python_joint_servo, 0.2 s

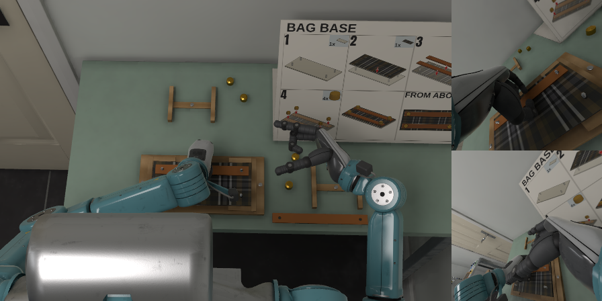R joints 0 28 14 113 96 -62 39, 433 -211 188, -1 100 -5, 97 0 -26, 71, tips 15 -12 123, 16 104 124, 6 44 81. L joints 42 2 -68 95 0 -91 68, 444 -56 18, 0 -2 -100, -100 1 0, 5, tips 18 -30 107, 18 -62 108, 5 -37 69. Torso joints 308. Base. Camera -52 -124 1310, 39 2 -92, 3 -100 -1
right.servo_j([0.001, 0.488, 0.239, 1.967, 1.676, -1.085, 0.686])
right.gripper.move(0.071)
right.move_thumb(0.015, -0.012, 0.123)
right.move_index(0.016, 0.104, 0.124)
right.move_middle(0.006, 0.044, 0.081)
left.servo_j([0.739, 0.035, -1.194, 1.652, -0.003, -1.586, 1.195])
left.gripper.move(0.005)
left.move_thumb(0.018, -0.030, 0.107)
left.move_index(0.018, -0.062, 0.108)
left.move_middle(0.005, -0.037, 0.069)
torso.move(0.308)
base.move(0.000, 0.000, 0.000)

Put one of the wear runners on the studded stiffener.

right.gripper.move(0.072)
right.move_index(0.016, 0.106, 0.124)
right.move_middle(0.006, 0.044, 0.074)
left.servo_j([0.740, 0.035, -1.195, 1.651, -0.003, -1.586, 1.196])
left.gripper.move(0.000)
left.move_thumb(0.018, -0.034, 0.104)
left.move_index(0.019, -0.056, 0.105)
